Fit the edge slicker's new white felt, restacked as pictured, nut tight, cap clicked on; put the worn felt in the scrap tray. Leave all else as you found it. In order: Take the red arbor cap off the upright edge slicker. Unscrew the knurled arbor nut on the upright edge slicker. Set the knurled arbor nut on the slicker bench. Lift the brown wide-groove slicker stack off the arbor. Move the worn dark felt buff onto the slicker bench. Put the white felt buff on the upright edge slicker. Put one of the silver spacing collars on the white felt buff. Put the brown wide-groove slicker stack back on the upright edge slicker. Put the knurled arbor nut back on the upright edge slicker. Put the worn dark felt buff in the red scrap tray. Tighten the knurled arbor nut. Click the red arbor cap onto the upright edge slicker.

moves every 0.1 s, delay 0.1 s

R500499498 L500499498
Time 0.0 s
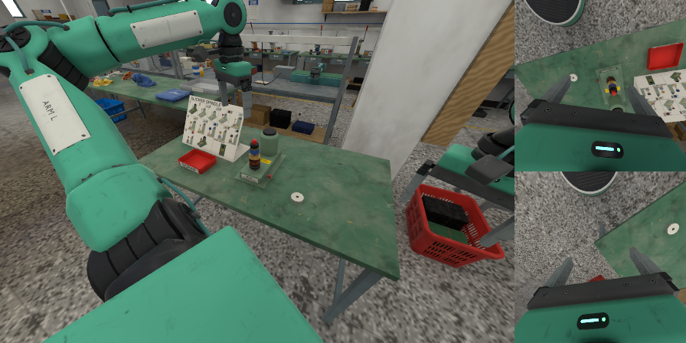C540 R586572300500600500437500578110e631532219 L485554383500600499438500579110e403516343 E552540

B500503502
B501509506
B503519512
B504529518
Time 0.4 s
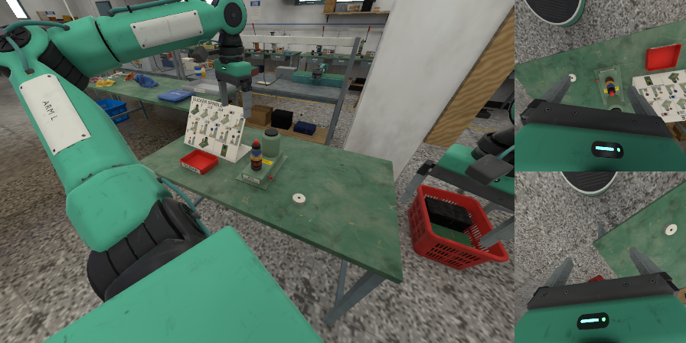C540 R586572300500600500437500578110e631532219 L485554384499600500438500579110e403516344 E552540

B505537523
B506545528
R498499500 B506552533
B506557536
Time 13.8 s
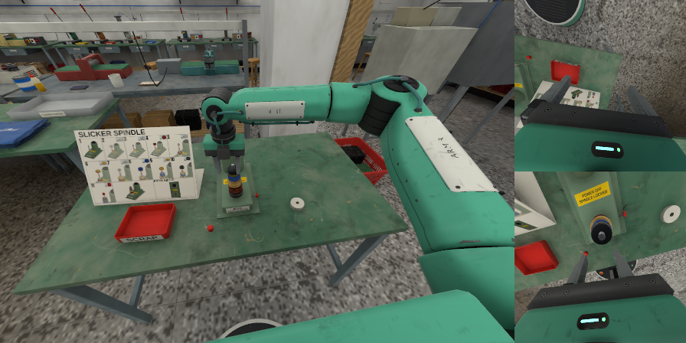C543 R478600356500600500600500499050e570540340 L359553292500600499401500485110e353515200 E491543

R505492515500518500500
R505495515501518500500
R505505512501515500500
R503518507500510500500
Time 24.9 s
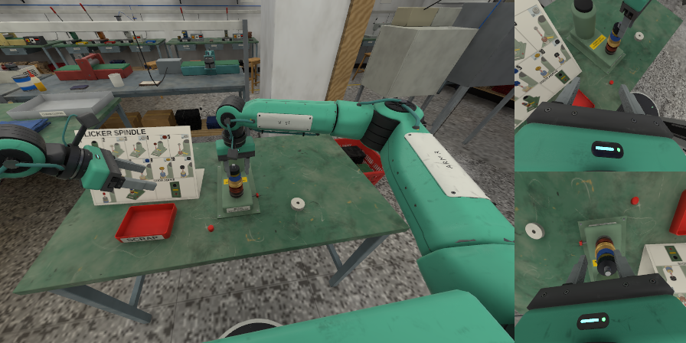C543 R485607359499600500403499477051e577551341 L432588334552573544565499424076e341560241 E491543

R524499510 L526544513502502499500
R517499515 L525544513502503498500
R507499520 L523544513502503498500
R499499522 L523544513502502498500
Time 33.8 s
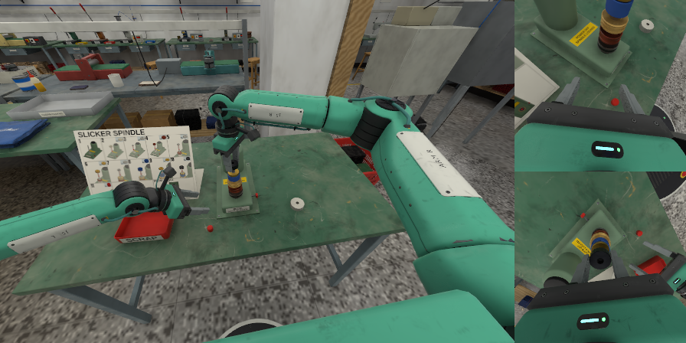C544 R480601364500600500461500408039e571551342 L454630346560567544559500419076e349578264 E491543

R514480504500501500500 L508494503
R526494509500504500500 L516489508
R531509511500510500500 L528481515
R529518510500515500500 L536476520
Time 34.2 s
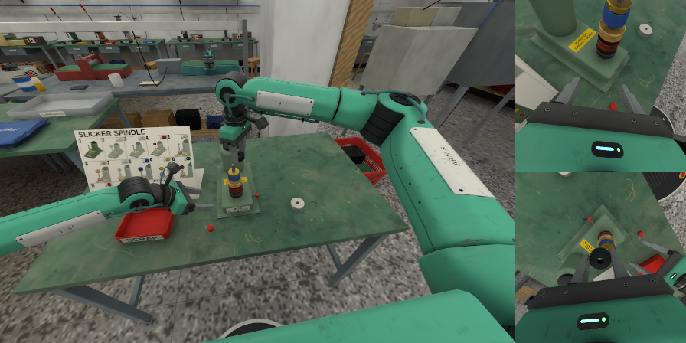C543 R487595367500600500456500410039e576547341 L459627349560567544559500419076e351578268 E491543

R523521507500517500500 L539483522500501500500e525499540
R519520505500518500500 L537495522e527502538
R518520505501519500500 L535511522
R518521505501518500500 L532523520
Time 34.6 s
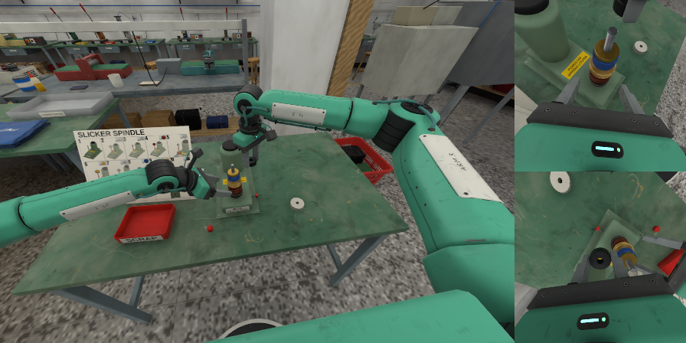C544 R496605370500600500435499424039e584552340 L474622358560567543558500419076e361578283 E491543

R517521505500518500500e510507498 L524523515
R516521505500518500500 L515515509
R515519504500518500500 L506506504
R515520504500518500500
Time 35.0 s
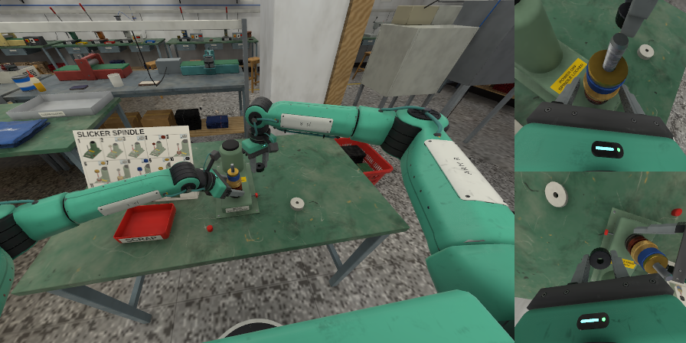C544 R503614373500600500417500445039e590555338 L483630364560567543558500419076e370584292 E491543

R516520505500518500500
R515521505500518500500
R516521505500518500500 L500500499
R516521505500518500500
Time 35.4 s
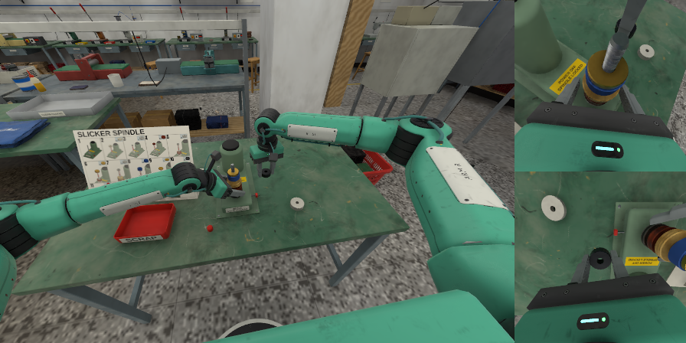C544 R509623376500600500405500470039e594559337 L483630364560567543558500419076e371585292 E491543

R515521504501518500500
R515520504501518500500
R515520504500518500500
R515521505500517500500
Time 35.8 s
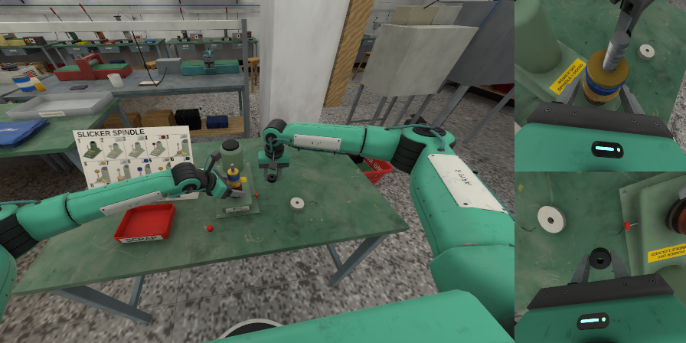C544 R516633378500600500400500497039e598564335 L483630364560567543558500419076e371585292 E491543

R515525505500517500500
R514529504500516500500
R509529502500510500500
R504526500
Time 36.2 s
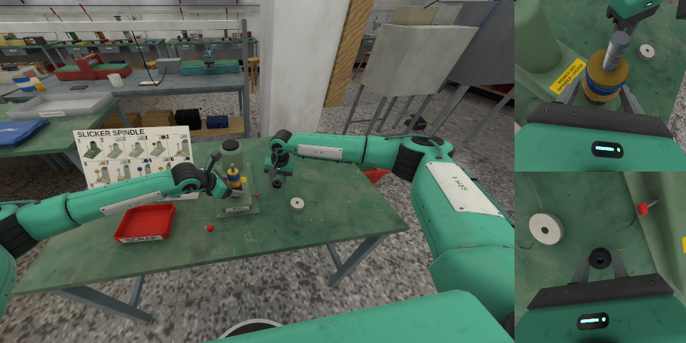C544 R522645381499600499402500521039e601570334 L483630364560567543558500419076e371585292 E491543

R500518499501501500500
R499510499
hold
R500501498
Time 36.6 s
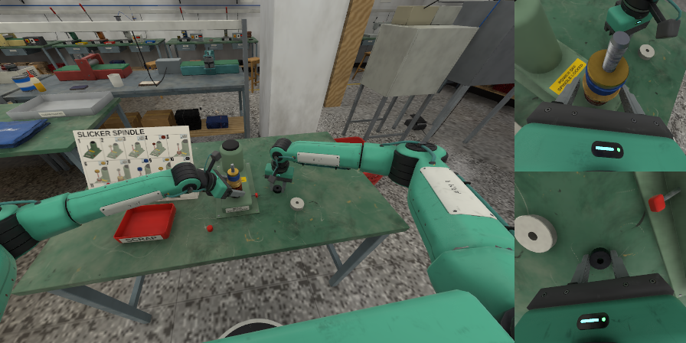C544 R522652381500600500403499523039e601574334 L483630365560567543558500419076e371585293 E491543

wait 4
L499499499
hold
hold
L500499499
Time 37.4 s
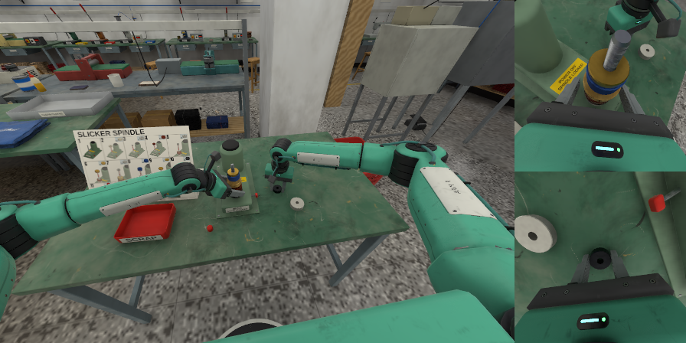C544 R522652381500600500403499523039e601574334 L483630365560567543558500419076e371585292 E491543

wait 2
R500501498500500500537 L500499499500500500460
L500499499500500500460
L500499499500500500460
L501499499500500500460
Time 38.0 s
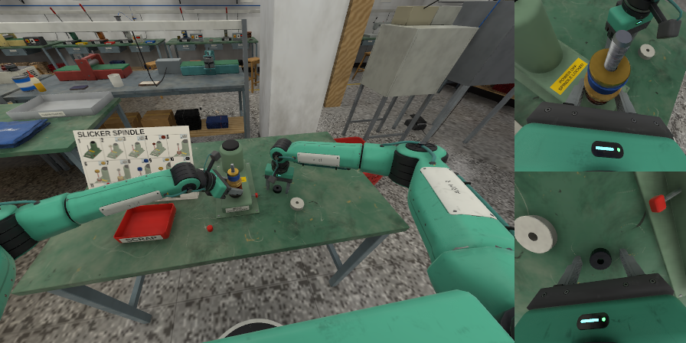C544 R522652381499600500403499523076e601574333 L483630365560567543558500419053e371585292 E491543

L501499499500500500490
L500499499500500500490
R500496499 L500495499500500500490
R500488499 L500487499
R498477498499502501500 L499475499e499486503
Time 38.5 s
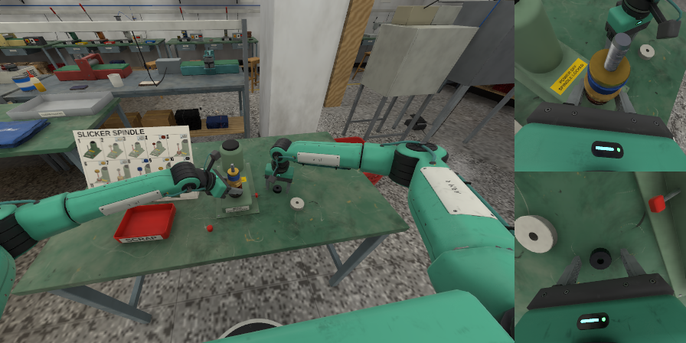C544 R522651381500600500403500523076e601574333 L483629365560567543558500419053e371585292 E491543

R497470495498507503500 L499462499e498479504
R496471493497512505500 L500454499e499477505
R495479492496515507500 L500452499e498477504
R494485492496517507500 L500459499e500480504
